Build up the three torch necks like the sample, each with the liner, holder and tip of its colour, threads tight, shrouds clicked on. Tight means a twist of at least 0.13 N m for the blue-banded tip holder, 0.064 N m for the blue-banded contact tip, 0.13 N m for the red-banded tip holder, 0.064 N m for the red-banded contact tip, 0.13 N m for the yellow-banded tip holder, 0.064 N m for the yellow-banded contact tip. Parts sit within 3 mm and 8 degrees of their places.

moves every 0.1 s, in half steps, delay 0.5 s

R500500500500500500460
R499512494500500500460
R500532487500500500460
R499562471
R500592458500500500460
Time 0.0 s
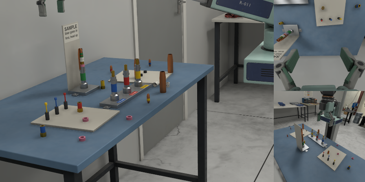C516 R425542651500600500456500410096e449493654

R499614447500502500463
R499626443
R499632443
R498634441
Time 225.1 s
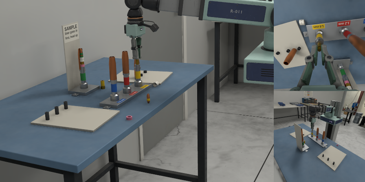C516 R498594703500600500447500415008e523541699

hold
hold
R500488500
R501474497
R506456486
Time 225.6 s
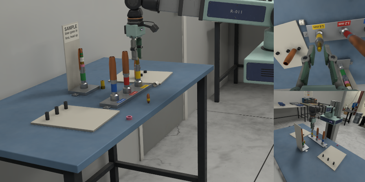C516 R498594703500600500447500415022e523541699

R514448469500500500514
R525464437
R532490406
R534516383
R534534372500498500500
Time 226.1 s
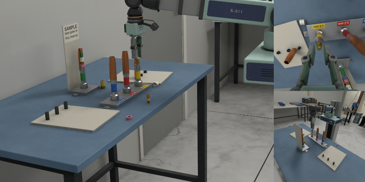C516 R499591702500600500447500415022e523538698

R526542367
R520546363
R509548362
R502548363499498498500
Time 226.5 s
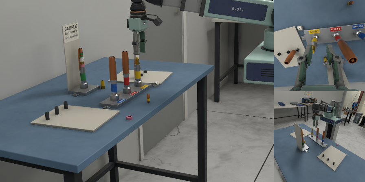C516 R503588689500600500447500415036e528535687

R491548362
R483550364497496499500
R472548365
R462548367498498501500
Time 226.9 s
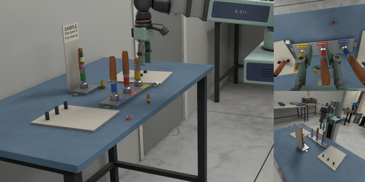C516 R507595667500600501448501415036e531541669

R452548370498498501500
R446548375
R443548383
R446550397
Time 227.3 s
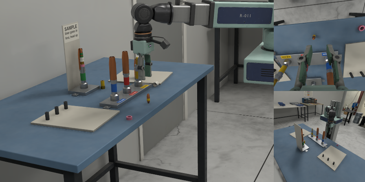C516 R504603645500600501450501414036e528548650

R456550424
R471548454
R487534478
hold
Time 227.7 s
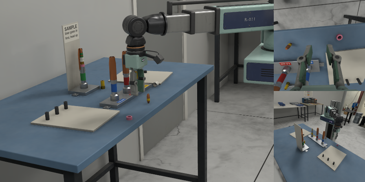C516 R496611624500600501450501413036e519554633

R498508496
hold
hold
hold
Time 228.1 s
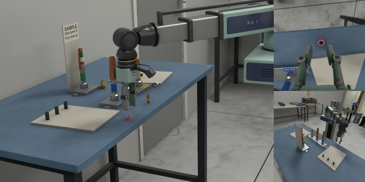C516 R490619614500600500450500413036e513561624

R500514500
R500528500
R500536500
R498532501
R500526500
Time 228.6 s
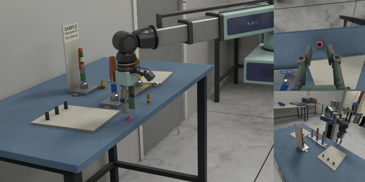C516 R490620614500600500450500413036e513562624

R500520500
hold
hold
hold
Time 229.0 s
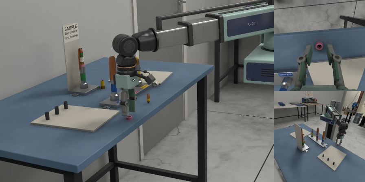C516 R490624614500600500450500413036e513566624

R500500500500500500475
hold
hold
hold
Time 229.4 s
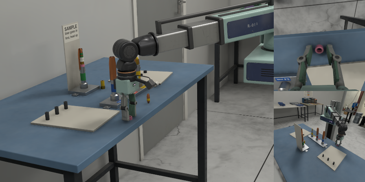C516 R490627614500600500450500413036e513568623

hold
hold
hold
hold
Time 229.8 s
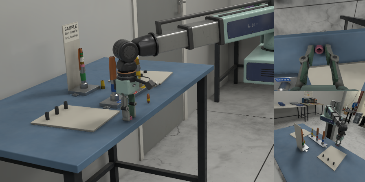C516 R490627614500600500450500413020e513568623

R500482500
R502464504
R512446521
R527436542
R540434569
R551436591
R554442607
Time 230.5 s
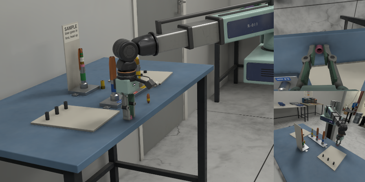C516 R490623614500600500450500413020e513566624

R554446616502498499500
R548448621
R541450625
R533450626
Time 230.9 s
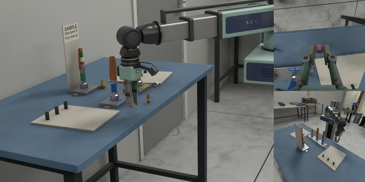C516 R497613625500600500450500413020e519557632

R525448628
R516448628
R508448630
R497450631
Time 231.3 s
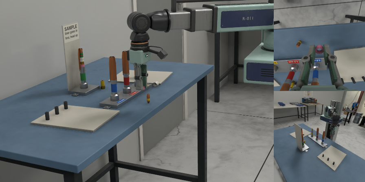C516 R504605643500600500451500413020e528550649

R488452630
R479456630
R473462631
R467474625500498500500
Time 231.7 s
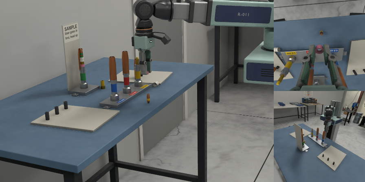C516 R507596664500600500451500413020e531543667

R464486613
R469504586
R477520558503500501500
R489520532
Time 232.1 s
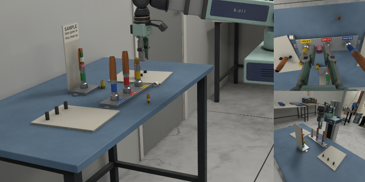C516 R504589685500600500451500413020e529536684

R495512513
hold
hold
hold
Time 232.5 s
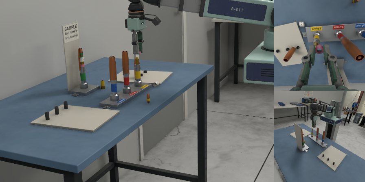C516 R499588701500600499452500412020e523536697

R500506500
R500512500
R500518500
R500520500
R500518500
R500516500
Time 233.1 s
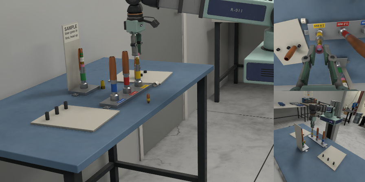C516 R498590703500600500452500412020e523537698

hold
R500506500
hold
hold
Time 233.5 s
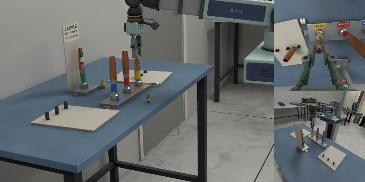C516 R498593703500600500452500412020e523540698

hold
R500516500
R500528500
R500532500
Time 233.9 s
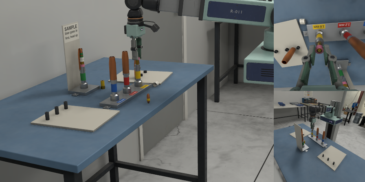C516 R498595703500600500452500412020e523541698

R500522500
R500512500
hold
hold
hold
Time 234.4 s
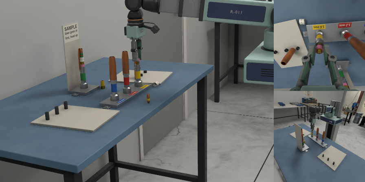C516 R498597703500600500452500412020e523544698

R500502500500500500513
hold
hold
hold
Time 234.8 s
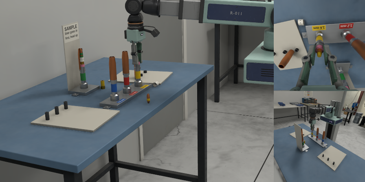C516 R498599703500600500452500412020e523545698

hold
hold
R500488500
R500474500
R500458500
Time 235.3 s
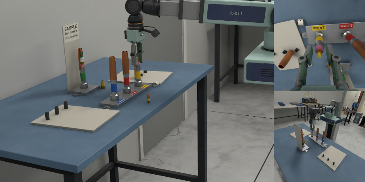C516 R498600703500600500452500412033e523545698

R498448501500498500500
R486442503500490500500
R468446507500476500497
R438468515499454498500
R414496520499432498500
R404520522500410500500
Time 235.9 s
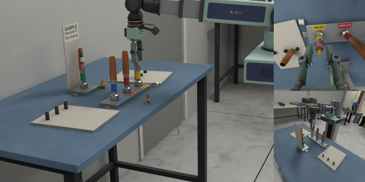C516 R498595703500600500452500412033e523540698

R405532520500394500500
R416538519500386500500
R419542517500382500500
R422550518500380500500
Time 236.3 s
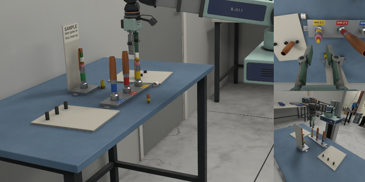C516 R490588704500600500472500404030e514535700

R422560518500382500500
R426572516500396500500
R434582515501414502500
R453576509501438502500
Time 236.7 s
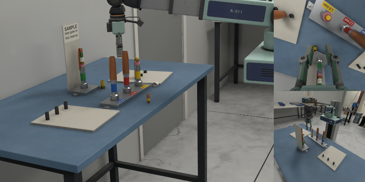C516 R477593707501600500525500403030e500539704

R472562507501460502500
R488540503
R496520500500492500500
hold
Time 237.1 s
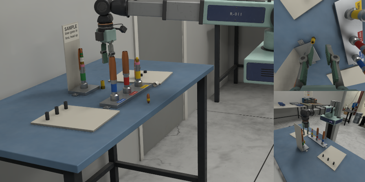C516 R463605710501600500581500441030e487549706

hold
R500500500
hold
R500508500
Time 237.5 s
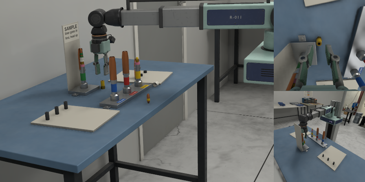C516 R460612711500600501590500456030e484556707

R500522500
R500534500
R500538500
R500534500
R500532500
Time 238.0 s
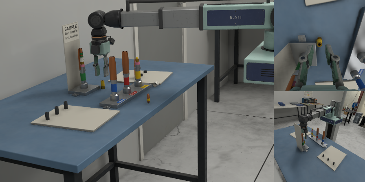C516 R460613711500600500590500456030e484556707

R500530500
R500524500
R500516500
hold
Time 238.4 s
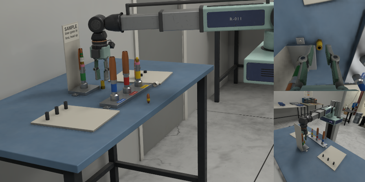C516 R460619711500600500590500456030e484561707

hold
hold
R500500500500500500478
hold
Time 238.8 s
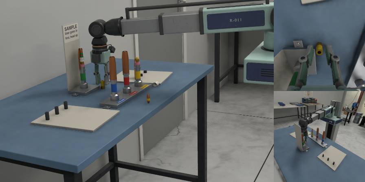C516 R460623711500600500590500456030e484565707

hold
hold
hold
hold
hold
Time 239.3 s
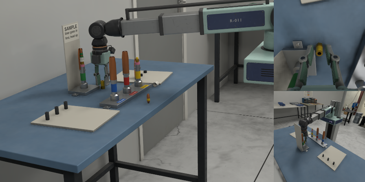C516 R460623711500600500590500456027e484565707

hold
R500484500
R500462500500496500500
R506428499500484500500
R514402497500468500500
R532386493500442500500
R550382489500418500500
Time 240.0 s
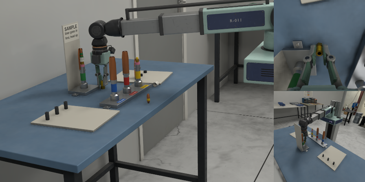C516 R460623711500600500590500456015e484565707

R564392485500398500500
R572406483499386498500
R578422482499380498500
R584432481499378498500
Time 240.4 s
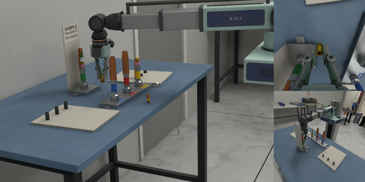C516 R461612711500600501594500466015e486553706

R597436480499380498500
R605442478500388500500
R605460478500408500500
R594484479500432500500
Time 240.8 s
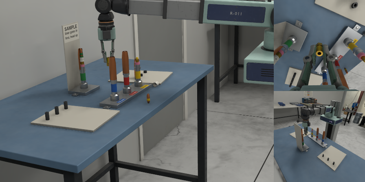C516 R471594709500600501598500522015e497539704

R568512485499454498500
R540530491499470498500
R518528496
R506518499
